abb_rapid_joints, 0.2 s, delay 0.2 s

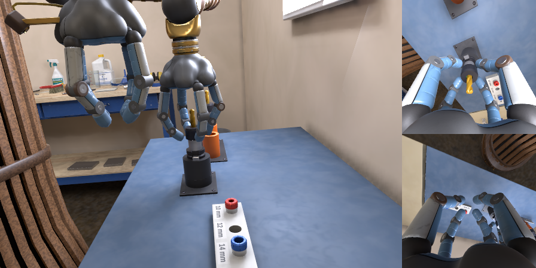R joints 55 79 -88 131 83 -98 -7, 513 -190 242, 0 0 -100, 13 99 0, 32, tips 0 -26 179, 26 0 179, 0 26 179, -26 0 178. L joints 32 86 -105 116 80 -78 -55, 556 48 140, 0 0 -100, 77 64 0, 50, tips 0 35 179, 35 0 179, 0 -35 179, -35 0 179. Torso joints 398. Camera 795 -589 330, -31 91 -28, 95 30 -9
T_ROB_R: MoveAbsJ [54.8,79.1,-88.4,131.4,82.5,-98.3,-6.8], vmax, fine, tool0;
T_ROB_R: g_MoveTo 32.3;
T_ROB_R: Set_thumb [0.0,-26.0,178.7];
T_ROB_R: Set_index [26.2,0.1,178.9];
T_ROB_R: Set_middle [-0.2,25.9,178.8];
T_ROB_R: Set_ring [-26.4,-0.2,178.5];
T_ROB_L: MoveAbsJ [32.5,86.4,-105.1,116.4,79.6,-78.2,-54.8], vmax, fine, tool0;
T_ROB_L: g_MoveTo 50.4;
T_ROB_L: Set_thumb [0.0,34.7,178.8];
T_ROB_L: Set_index [35.1,0.3,178.8];
T_ROB_L: Set_middle [0.0,-35.3,178.8];
T_ROB_L: Set_ring [-35.1,-0.2,178.5];
Set_torso [398.3];

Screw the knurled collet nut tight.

T_ROB_R: MoveAbsJ [54.7,79.3,-87.9,131.4,83.0,-98.5,-6.7], vmax, fine, tool0;
T_ROB_R: g_MoveTo 32.8;
T_ROB_R: Set_index [26.6,0.1,178.6];
T_ROB_R: Set_middle [-0.2,26.2,178.9];
T_ROB_R: Set_ring [-26.5,-0.2,178.5];
T_ROB_L: MoveAbsJ [33.1,84.1,-103.0,116.4,78.7,-81.1,-11.4], vmax, fine, tool0;
T_ROB_L: g_MoveTo 51.0;
T_ROB_L: Set_thumb [0.0,35.1,179.5];
T_ROB_L: Set_index [35.0,0.3,178.9];
T_ROB_L: Set_middle [0.0,-35.4,178.7];
T_ROB_L: Set_ring [-35.2,-0.2,178.5];
Set_torso [394.4];
